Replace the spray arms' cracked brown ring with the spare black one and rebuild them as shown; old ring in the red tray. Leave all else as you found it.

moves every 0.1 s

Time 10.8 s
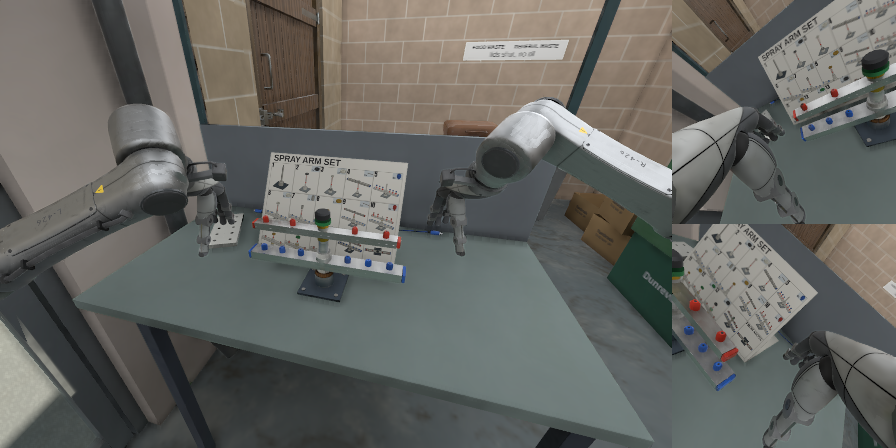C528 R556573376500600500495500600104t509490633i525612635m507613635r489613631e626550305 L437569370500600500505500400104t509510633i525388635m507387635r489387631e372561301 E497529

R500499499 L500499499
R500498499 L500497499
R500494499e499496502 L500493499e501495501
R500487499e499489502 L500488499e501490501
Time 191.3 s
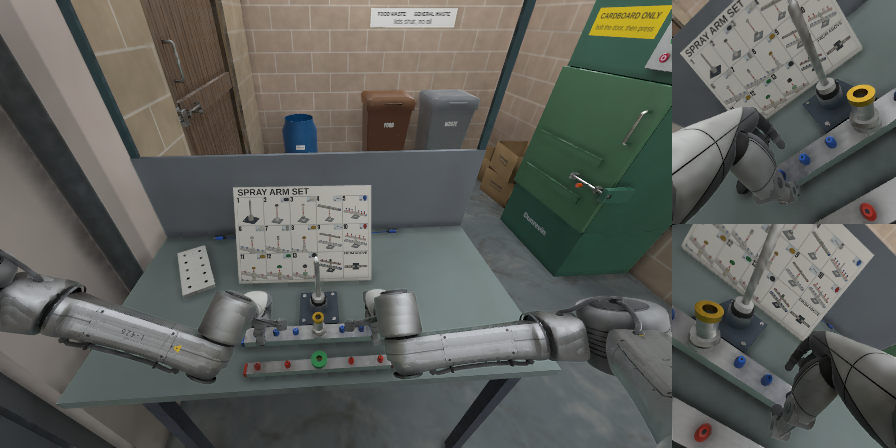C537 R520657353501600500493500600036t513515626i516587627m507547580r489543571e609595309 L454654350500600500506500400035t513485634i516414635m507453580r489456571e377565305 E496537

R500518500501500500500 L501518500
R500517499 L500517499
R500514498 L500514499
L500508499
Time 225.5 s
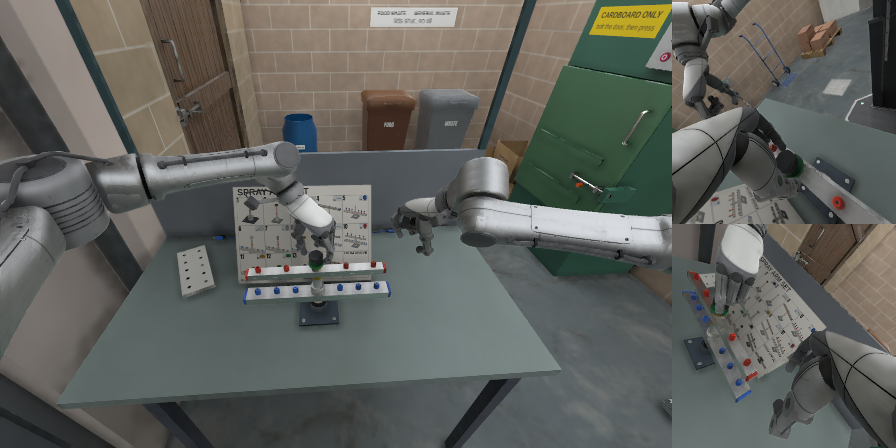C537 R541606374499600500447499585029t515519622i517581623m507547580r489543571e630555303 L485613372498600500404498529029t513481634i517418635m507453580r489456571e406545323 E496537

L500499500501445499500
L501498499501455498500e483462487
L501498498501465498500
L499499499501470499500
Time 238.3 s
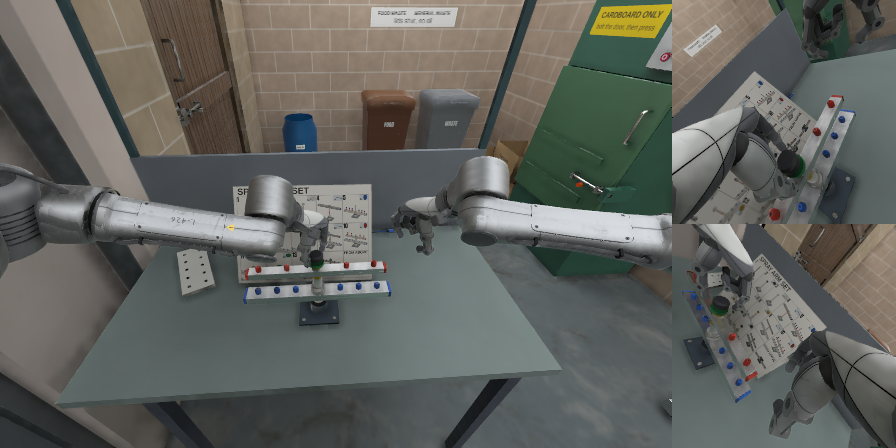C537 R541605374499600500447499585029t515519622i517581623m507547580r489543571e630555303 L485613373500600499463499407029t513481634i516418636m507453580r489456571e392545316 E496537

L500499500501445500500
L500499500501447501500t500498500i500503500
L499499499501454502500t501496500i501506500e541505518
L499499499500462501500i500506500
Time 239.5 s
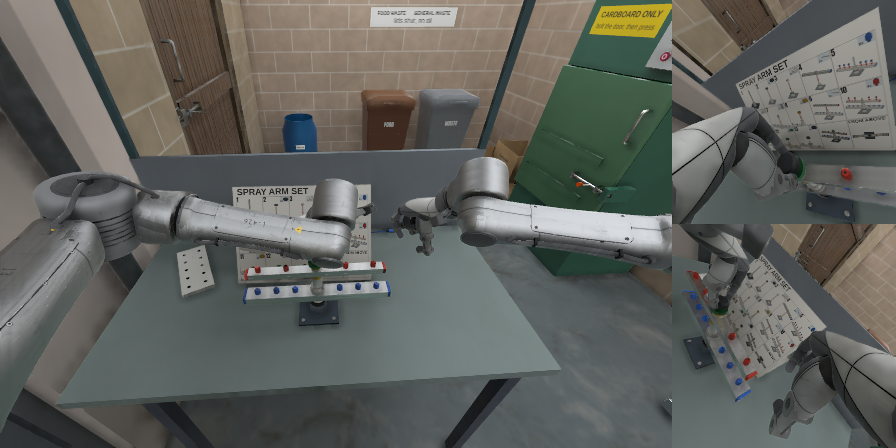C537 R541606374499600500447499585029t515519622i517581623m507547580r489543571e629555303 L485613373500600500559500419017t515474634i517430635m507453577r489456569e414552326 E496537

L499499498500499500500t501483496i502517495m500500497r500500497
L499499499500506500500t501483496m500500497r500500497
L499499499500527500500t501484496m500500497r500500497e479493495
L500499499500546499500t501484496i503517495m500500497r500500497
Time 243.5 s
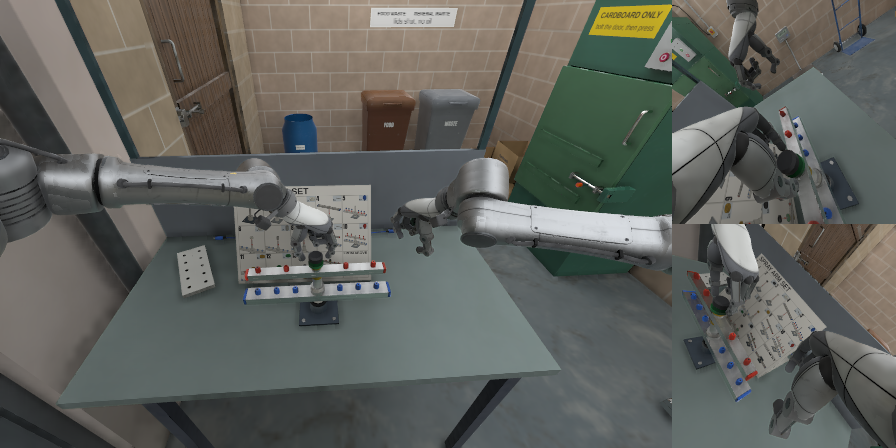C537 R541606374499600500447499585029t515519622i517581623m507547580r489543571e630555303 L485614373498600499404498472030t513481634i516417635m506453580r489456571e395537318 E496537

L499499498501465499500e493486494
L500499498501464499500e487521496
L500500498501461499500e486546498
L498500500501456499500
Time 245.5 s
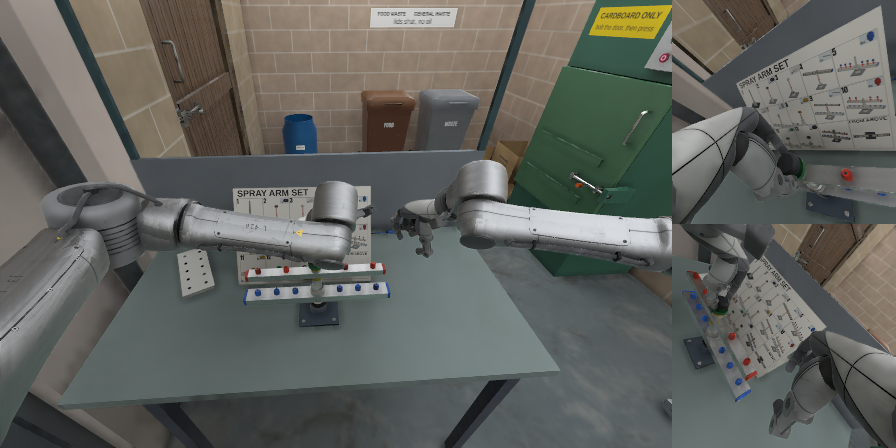C537 R541607374499600500447499585029t515519622i517581623m507547580r489543571e629555303 L484615373500600500559500419019t514476634i517428635m506453580r489456571e414556326 E496537

L500499498500529500500t501492499i501506498m500500496
L499499498500548500500t501492499i501507498r500500497e461491488
L498499498500556499500t500491499i501509498m500500497r500500497
L498499498500557499500t500489498i501511497m500500497r500500497e456493481
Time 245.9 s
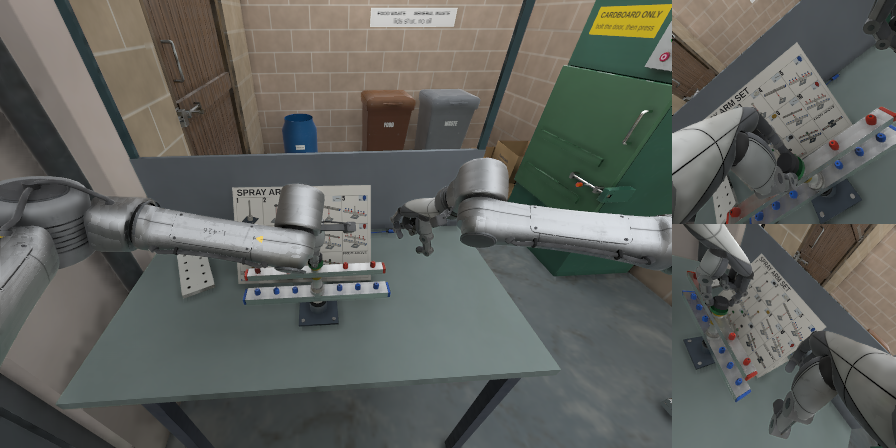C537 R541606374499600500447499585029t515519622i517581623m507547580r489543571e629555303 L485614373499600499495499400017t515474634i517428635m507453575r489456567e401552321 E496537

L499499498500557499500t500488498i501513497m500500497r500500497
Re498501503 L499499498500556499500t501487497i502515496m500500497r500499497e473484486
L499499498499550499500t500486496i502517495m500500497r500499497
L498499498499546499500t501485496i503518495m500500497r500499497e499467497
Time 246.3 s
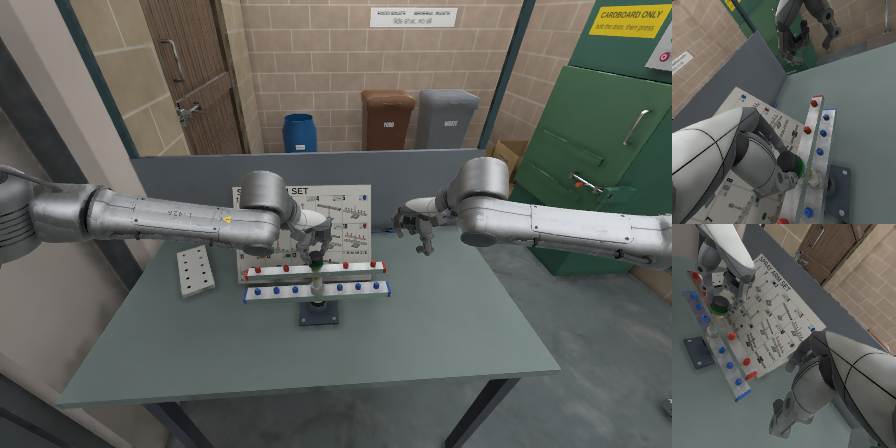C537 R541606374499600500447499585029t515519622i517581623m507547580r489543571e630555303 L485614372498600499427498432016t515472634i516428635m507453571r489455563e390544316 E496537

L498499498500542498500t500486497m500500497
L497499499500539499500t500486497i503517495m500499498r500499498
L498499499500538500500t500486497m500499498e514503508
L498499499499542500500t500487497m500499499r500498499
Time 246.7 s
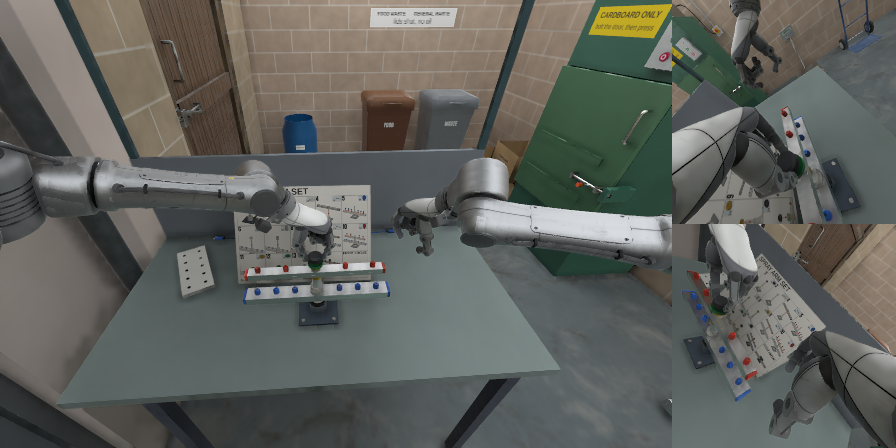C537 R541606374499600500447499585029t515519622i517581623m507547580r489543571e629555303 L485614373499600501401499483016t515472634i517428635m507452568r489454560e393538317 E496537

L498499498499547500500t500486497i502518495
L498499498499552499500t500487496i502517495e536532518
L498499498499556500500t500487497
L498499498499557501500t499487497e560515520
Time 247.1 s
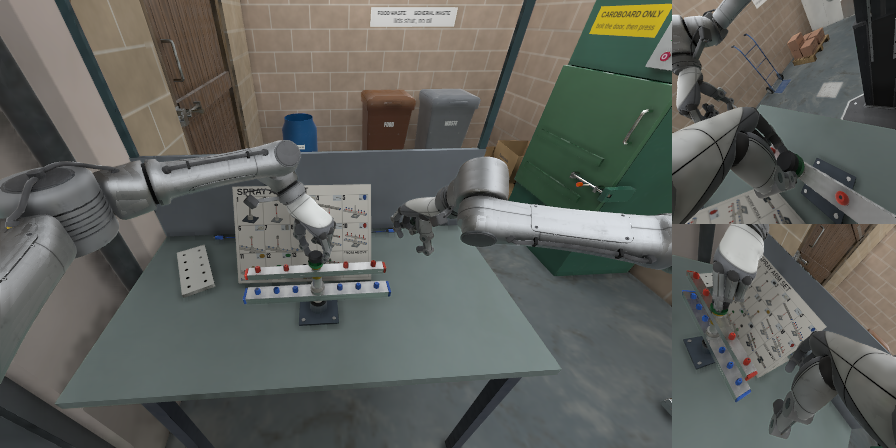C537 R541606374499600500447499585029t515519622i517581623m507547580r489543571e630555303 L485613372500600501417499556016t515472634i516427635m507452568r489453560e406549323 E496537

L498499498499557501500t499488497
L498499498499545501500t499494499i501509498
L498499498499524501500t500499500i500499500
Lt500500499
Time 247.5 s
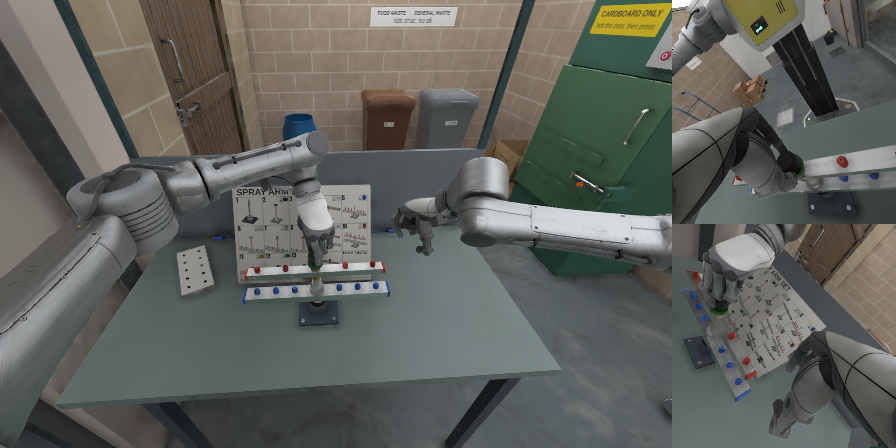C537 R541606374499600500447499585029t515519622i517581623m507547580r489543571e629555303 L484614372501600500456500590018t515473634i516426635m507452568r489453560e424552328 E496537

L498499498500502501500t500500499i500499500
Lt500501500
Li501499500
Lt499504500i500495500m500500501
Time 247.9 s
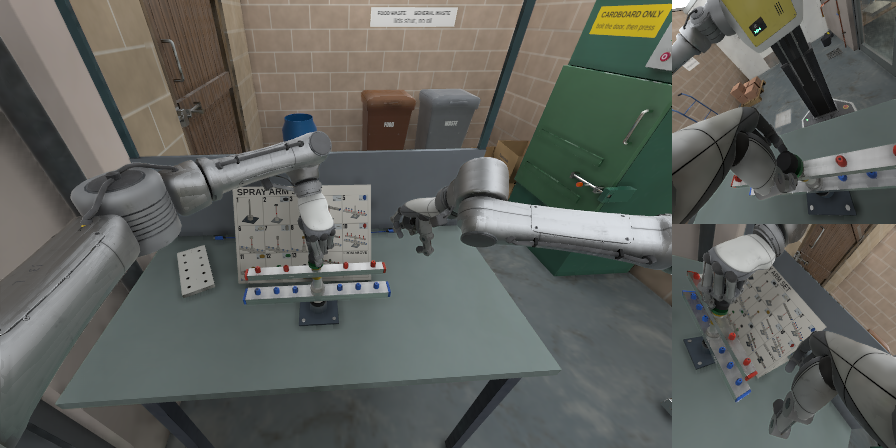C537 R541606374499600500447499585029t515519622i517581623m507547580r489543571e629555303 L485614372500600500457500590020t514474634i517425636m507452568r489453560e426552328 E496537

Lt499507500i500492500m500501506r500502505
Lt499506500i500494500
Lm500500507r500501506
Lm500500506r500501506
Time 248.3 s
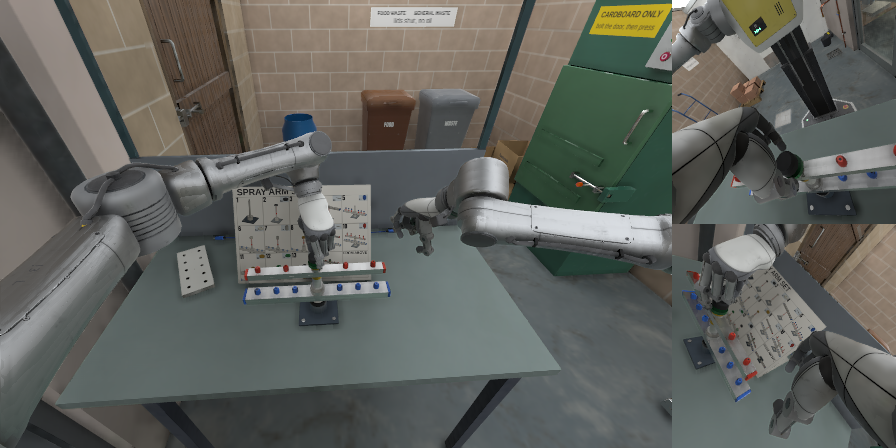C537 R541606374499600500447499585029t515519622i517581623m507547580r489543571e629555303 L485614372500600500457500590029t513481634i517418636m507453576r489455566e426552328 E496537

L499499498500499500500m500500505
L499499498500484500500r500501503e487497498
L499499499501463500500r500501502
L498499499501449500500m500500501
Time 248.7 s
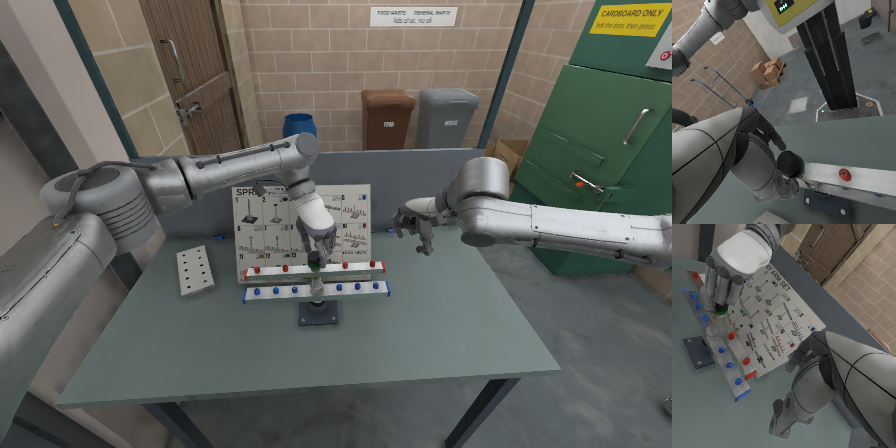C537 R541606374499600500447499585029t515519622i517581623m507547580r489543571e629555303 L484614372498600501429498570030t513481634i517417636m507453579r489457571e418550327 E496537

Re498501503 L498498498500445499500e446491484
L499498499500444498500
L500498500501443499500e460473482
L500499499501449499500e474464485
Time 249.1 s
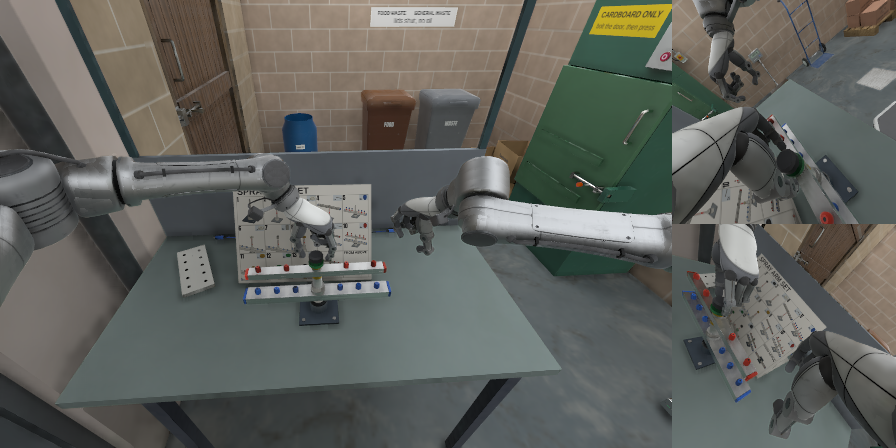C537 R541606374499600500447499585029t515519622i517581623m507547580r489543571e630554303 L485614373497600499400497496030t513481634i517417636m507453580r489457571e399543320 E496537

L500498498501459498500e489458489
L500499499501465498500
L500499498501467499500e495487495
L500500497501466499500e484524496
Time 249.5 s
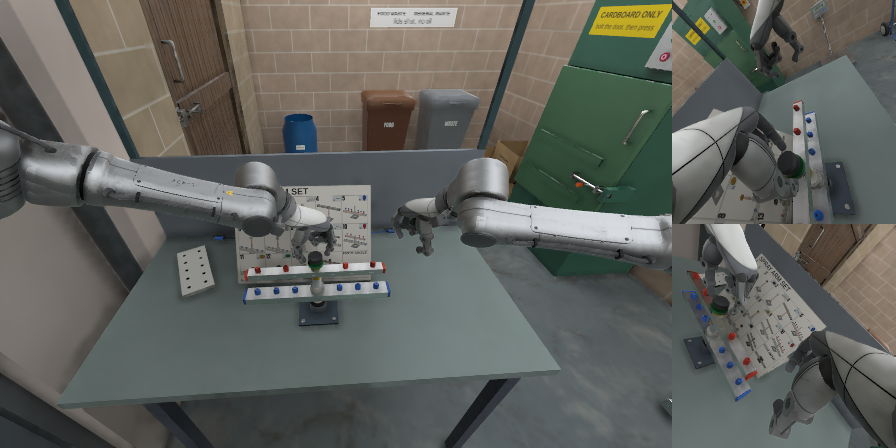C537 R541606374499600500447499585029t515519622i517581623m507547580r489543571e629555303 L485614373498600499415498447030t513481634i517417636m507453580r489457571e395529316 E496537

L499501498501463499500e482547498
R498499499 L498500500501458499500
L499499500501452500500
L500499499501447500500
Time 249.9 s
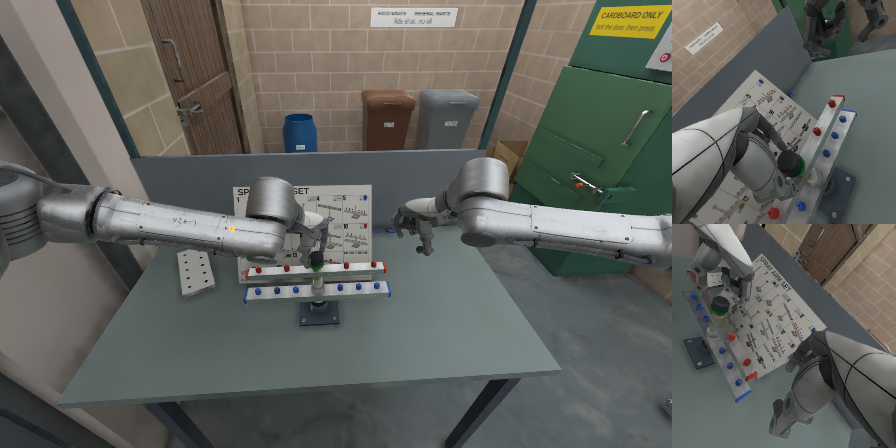C537 R541606374499600500447499585029t515519622i517581623m507547580r489543571e630555303 L485614373500600498464498407030t513481634i517417636m507453580r489457571e393544317 E496537

L500499500502444500500e534513517
L500499500501447501500t500498500i499503500
L500498500501455501500t501496500i500505500
L499499498500464501500t501496500i500505500e533504512
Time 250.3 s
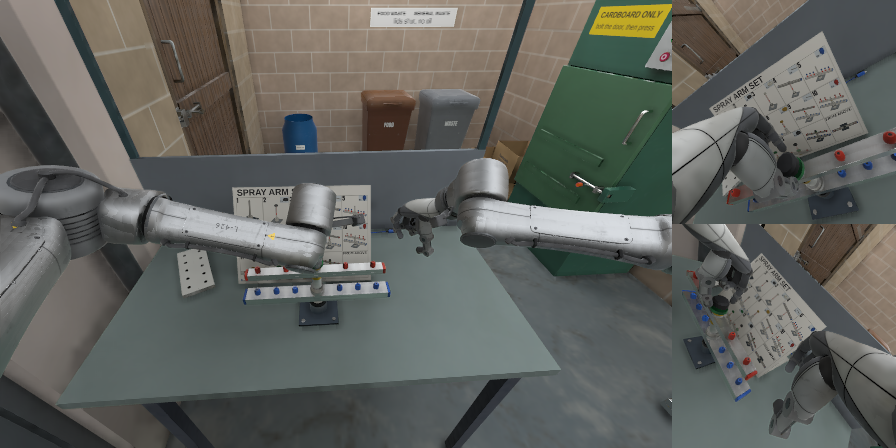C537 R541606374499600500447499585029t515519622i517581623m507547580r489543571e629555303 L485614373502600500534499406025t514479634i516421636m507453580r489457571e405549323 E496537

L498500498500471502500t501496500i500506500
L498499498500479502500i500506500
L499499498500488501500t501497501i500506500
L499499499500494501500t501497501i500506500
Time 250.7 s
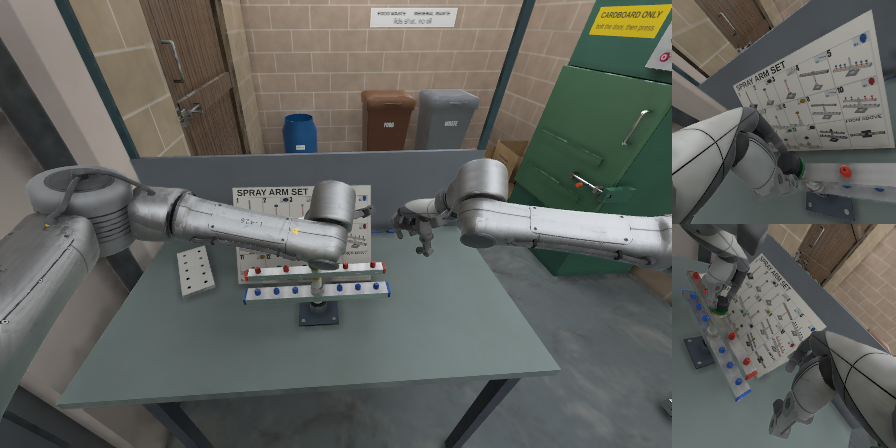C537 R541606374499600500447499585029t515519622i517581623m507547580r489543571e629555303 L484614373501600500557499418019t514476634i517427636m507453580r489457571e413550326 E496537

L499499499500497500500t499500500i500502500
L499499499500498500500t500494498i500507498m500500499r500500499
Lt501487497i502513496m500500496r500500497
L499499499500499500500t501482496i502517495
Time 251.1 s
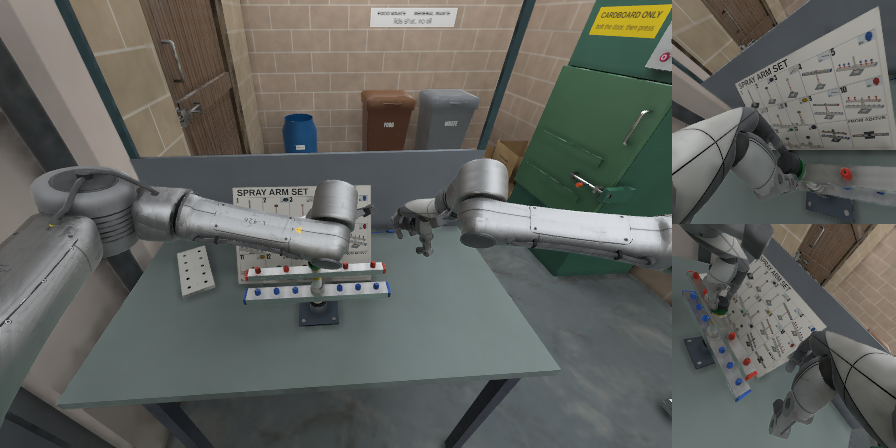C537 R541606374499600500447499585029t515519622i517581623m507547580r489543571e629555303 L485614373500600500559500419018t514475634i517429635m507453578r489457569e415550326 E496537

Lt501483496m500500497r500500497
L499499498500507500500t501482496i502517495m500500497r500500497
L500499499500529500500t501482496m500500497r500500497
L500499499500548500500t501482496m500500497r500500497e460492488
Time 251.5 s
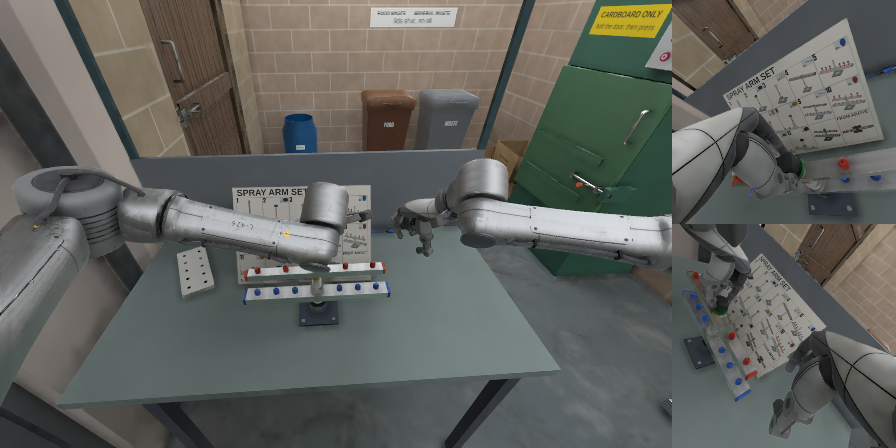C537 R541606374499600500447499585029t515519622i517581623m507547580r489543571e629555303 L485614373500600499536499407017t515474634i516429635m507452574r489457566e410550325 E496537

L499499498500556499500t501482496m500500497r500499497
L499499498500557499500t501482496m500500497r500499497e456493481
L499499498500557499500t501483496m500500497r500499497
L499499497500555499500t501483496m500500497
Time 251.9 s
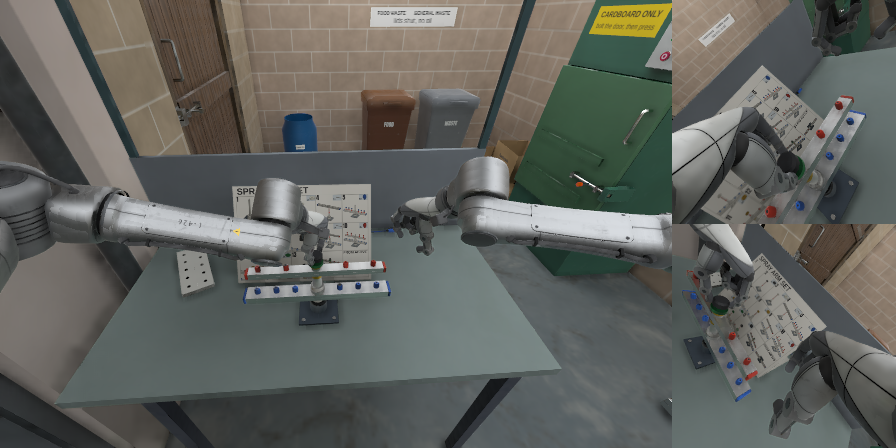C537 R541605374499600500447499585029t515519622i517581623m507547580r489543571e630554303 L485613373499600500455499411016t515473634i516429635m507452570r489455562e394545318 E496537

L499500497499548499500t501483496m500499498r500499498e489476492
L498500497499543499500t500484496m500499498r499498499e503466498
L498499498499539499500t500484496
L498499499500536499500t500485496e511487504
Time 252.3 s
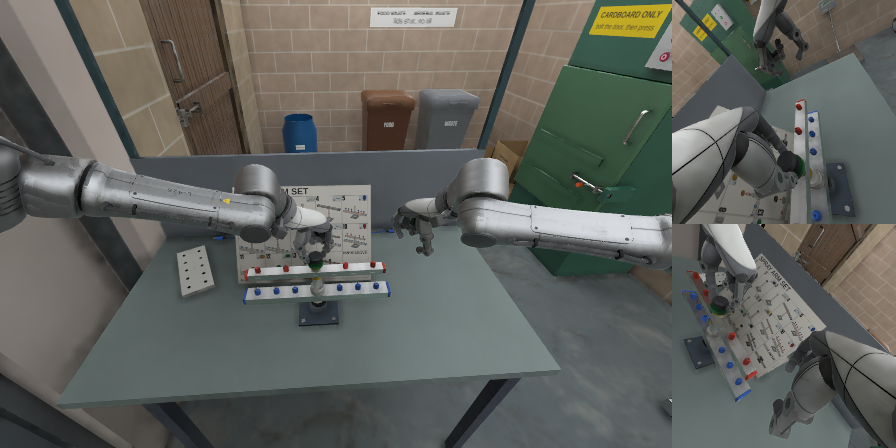C537 R541606374499600500447499585029t515519622i517581623m507547580r489543571e629555303 L485614373499600500411499454017t515473634i516428636m507451567r489453560e392534316 E496537

L498499499500534499500t500485496e505521506
L498499498499537500500t500485496e505545508
L498500498499546500500t500485496i503519494
L498499498499553500500t499485496
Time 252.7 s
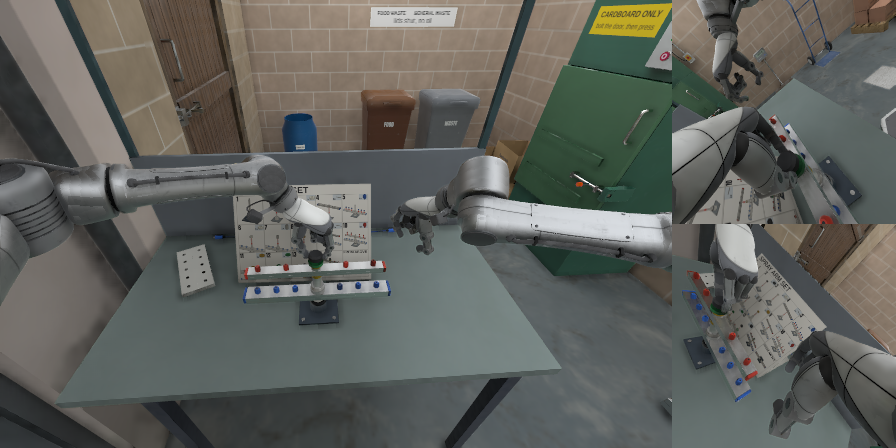C537 R541605374499600500447499585029t515519622i517581623m507547580r489543571e630554303 L485613373500600501401499512016t515472634i516427636m507451567r488453560e396545319 E496537

L498499498498557500500t499486496
L498499498498557501500t499486496
L498499497499557501500t499487496e565504518
L498499497499551501500t499491498i502513497
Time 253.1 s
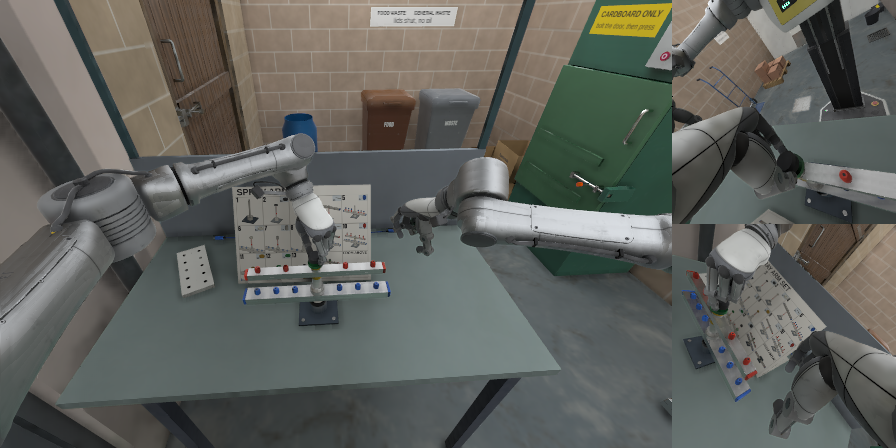C537 R541607374499600500447499585029t515519622i517581623m507547580r489543571e629555303 L485615372501600501441500581017t515472634i516428635m507451567r488453560e416554326 E496537

L498499498499531501500t500498500i501503500
L497498498500511502500t500499500i500499500
L497499498t500500499i500499500e508497501
L498499498500501501500t500500499i500499500e508497501
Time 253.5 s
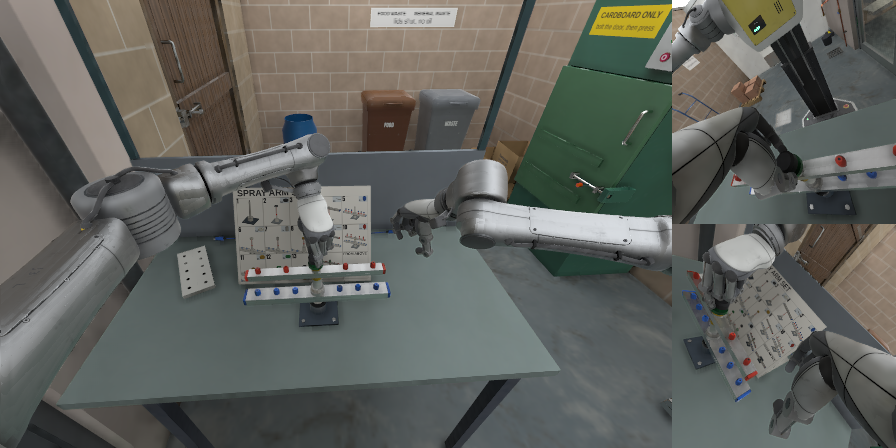C537 R541607374499600500447499585029t515519622i517581623m507547580r489543571e629555303 L484614372500600500457500590019t515473633i516425636m507451567r488453560e425553328 E496537

Lt500501500
Lt499504501i500497500
Lt499508501i500493500m500501505r500502504
Lt499506500m500502508r500501506
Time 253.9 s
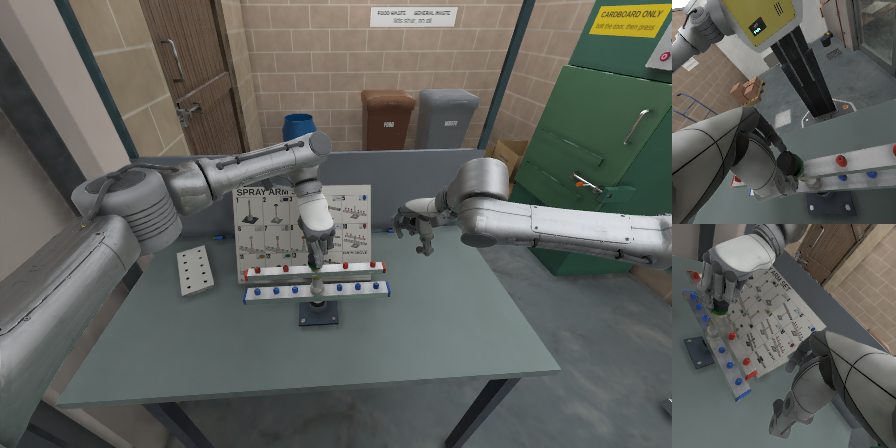C537 R541606374499600500447499585029t515519622i517581623m507547580r489543571e629554303 L484614372499600500457500590027t514479634i516420636m507452570r489455563e426552328 E496537

Lt500503500m500502508r501501506
Lm500500506r501501506
Lm500499505
L499499498500499500500r500501503
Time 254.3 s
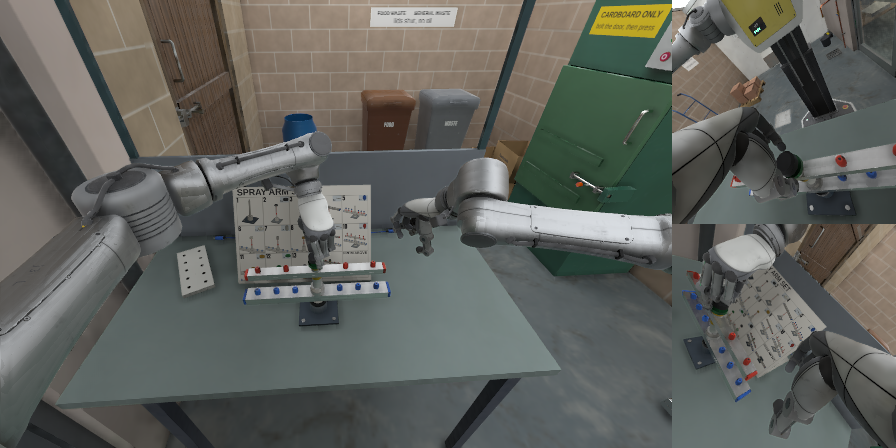C537 R541606374499600500447499585029t515519622i517581623m507547580r489543571e629555303 L484614372499600500457500590029t513481634i516418636m507453579r490456570e426552328 E496537

L499499498500484500500
L499499498501463500500e462501493
Re498503502 L498499499501449499500r500500501e448496488
L498499499500444499500
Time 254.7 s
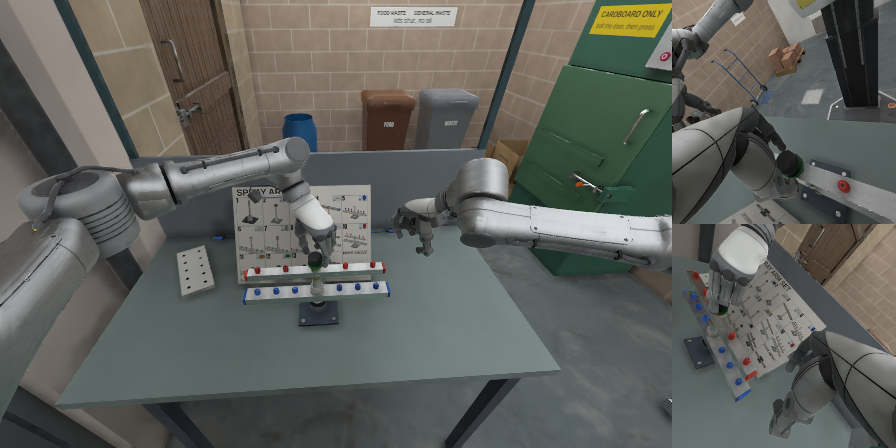C537 R541606374499600500447499585029t515519622i517581623m507547580r489543571e629555303 L485614372498600500416498555029t513481634i516418636m507453580r489456571e412552325 E496537

Re498502503 L499499499500444499500e451485482
L500500499501445499500
L501498499501450498500e473465485
L500497498501458498500
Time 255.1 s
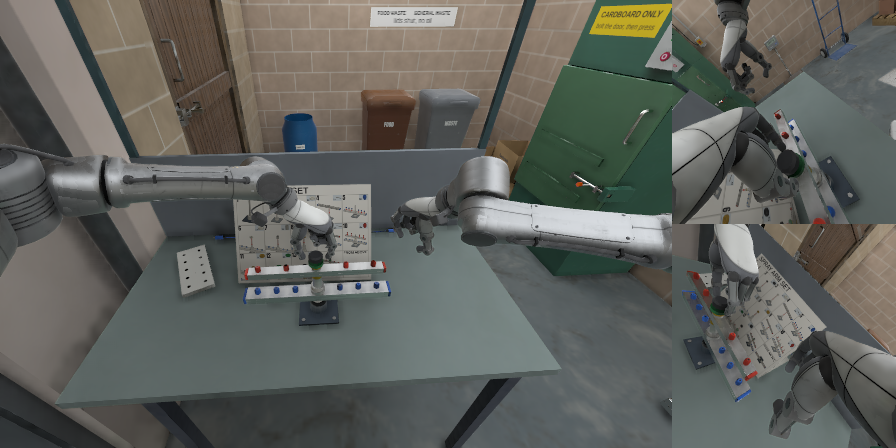C537 R541606374499600500447499585029t515519622i517581623m507547580r489543571e630555303 L485614373498600499402498482029t513481634i516418636m507453580r489456571e396540318 E496537

L499498498501464499500
L500500498501466499500e493492495
L500500497501464499500e485527496
L499501498501460499500e485548498
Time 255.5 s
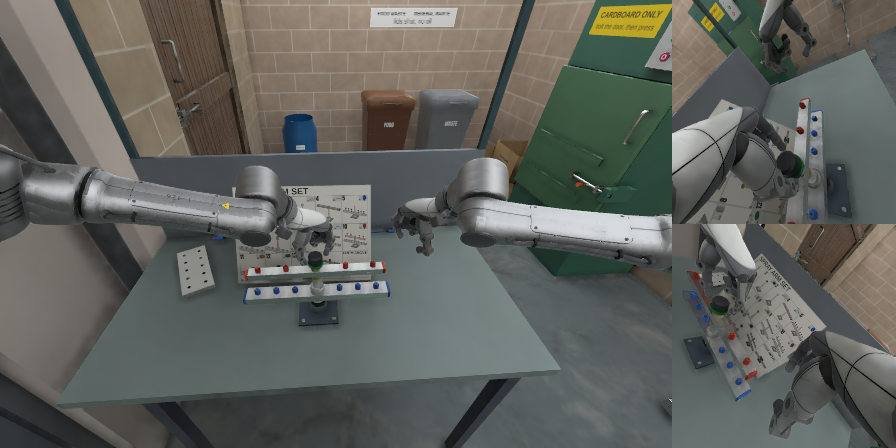C537 R541606374499600500447499585029t515519622i517581623m507547580r489543571e629555303 L485614372498600499424498435029t513481634i516418636m507453580r489456571e391537316 E496537

L498500500501455499500
L499499500501449499500
L501499500501445500500e527518514
L501499500501444501500
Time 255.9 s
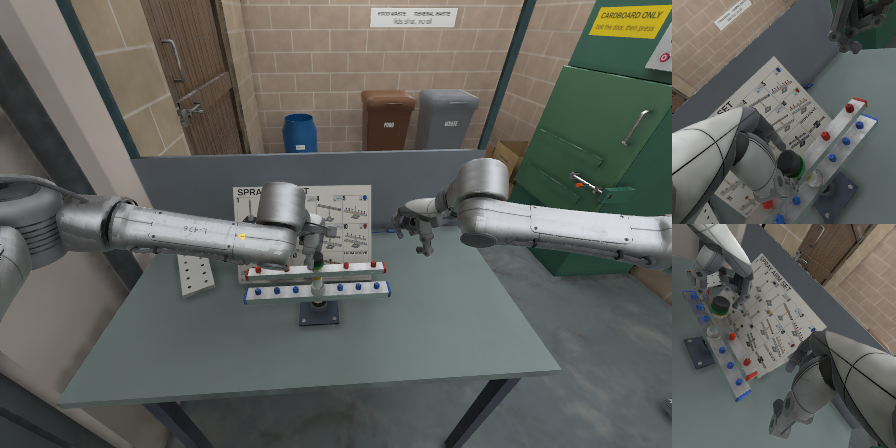C537 R541606374499600500447499585029t515519622i517581623m507547580r489543571e630555303 L485614373501600498488498401029t513481634i516418636m507453580r489456571e395549318 E496537

L500498500501449501500t500497500i500506499
L499499499501457501500t501495500i501508499e539506516
L498500498501465502500
L498499498500473502500t501496500i500504500
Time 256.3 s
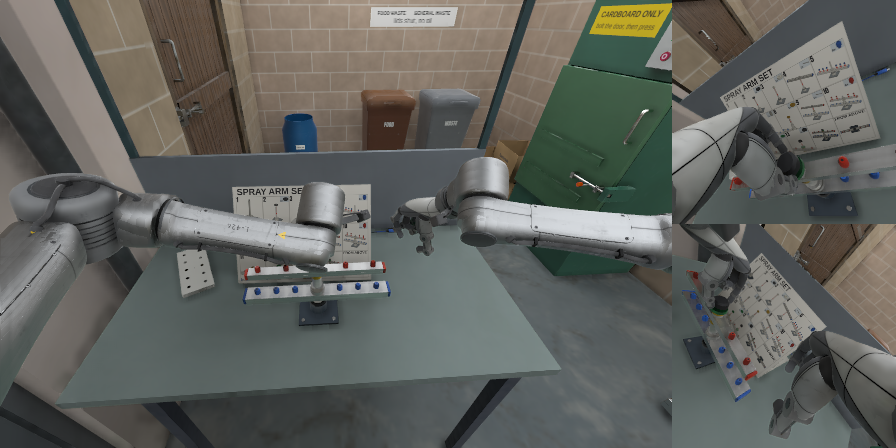C537 R541606374499600500447499585029t515519622i517581623m507547580r489543571e629555303 L485614373501600500546499411021t514476634i517425635m507453580r489456571e409552324 E496537

L499499498500481501500t501497500i500504500
L499499498500489501500t500501500
L499499499500495501500i500504500
L499499499500498500500t500493499i500504499r500500499
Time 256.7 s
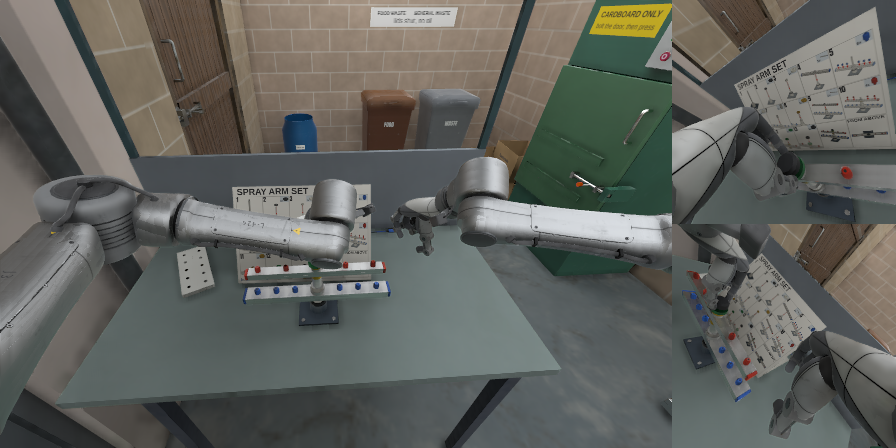C537 R541606374499600500447499585029t515519622i517581623m507547580r489543571e629555303 L484613373500600500558500419021t514477634i516427635m507453580r489456571e414553326 E496537

L499499499500498500500t501486497i501511497m500500497r500500497
Lt501481496i502516495
L499499499500499500500t501485497i502513497m500500496r500500497
L499499499500499500500t500492498i501507498m500500497r500500497
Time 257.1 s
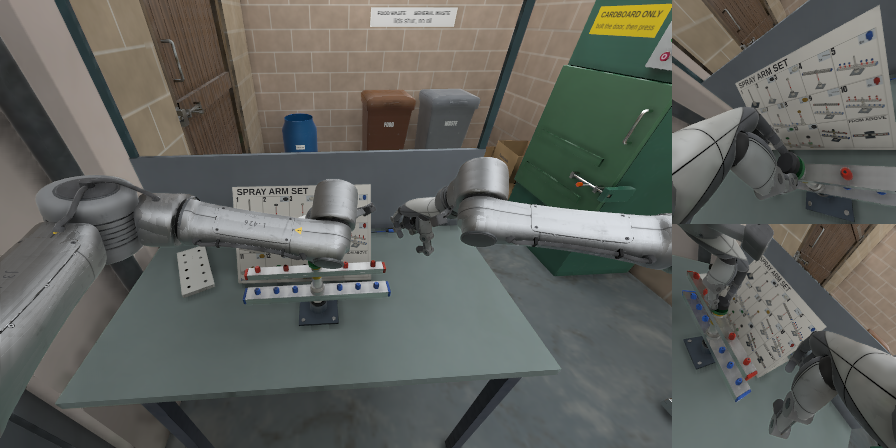C537 R541606374499600500447499585029t515519622i517581623m507547580r489543571e629555303 L484614373500600500560500420018t514475634i517428635m507452576r489456568e414554326 E496537

L499499499500511500500t500492498m500500497r500500497
L500499499500534500500t500491498m500500497r500500497e473493492
L500499499500551499500t500491498m500500497r500499497
L498499498500556499500t500489498i501509498m500500497r500499497e454491483
